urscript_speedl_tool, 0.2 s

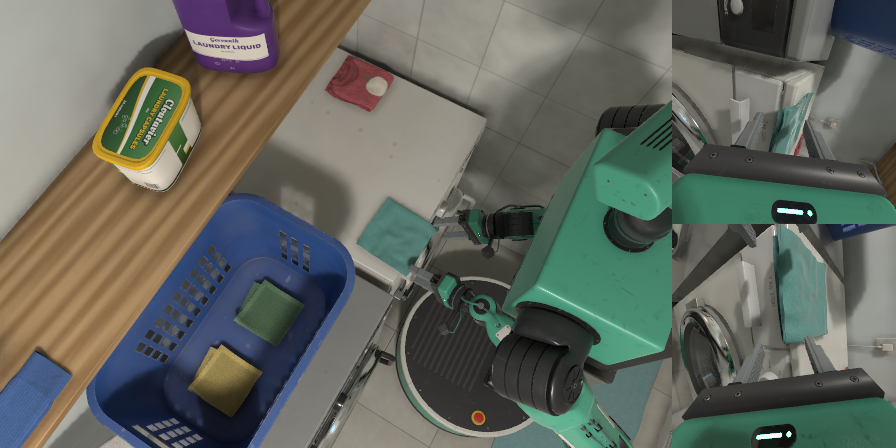R 276 1400 530, -83 54 14, -50 -84 23, 60. L 192 1398 398, -75 37 55, -32 -93 19, 58. Base. Camera 1403, -2 93 36, 100 2 0

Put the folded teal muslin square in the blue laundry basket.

speedl(in_tool([-0.002, -0.001, 0.007, 0.00, 0.00, 0.00]), a=5) # right
rq_move(115) # right
speedl(in_tool([0.000, 0.000, 0.000, 0.00, 0.00, 0.00]), a=5) # left
rq_move(120) # left
set_base([0.000, 0.000, 0.00])
